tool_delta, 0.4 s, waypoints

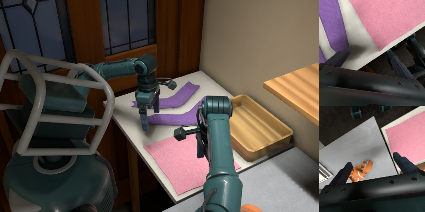R 135 717 644, 0 100 0, -27 0 96, 110. L -27 805 966, 8 99 -12, -31 -9 -95, 110. Base. Camera 1731, 0 61 79, 100 0 0

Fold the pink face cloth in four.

R500500500 L511508498504499511500 B500500500
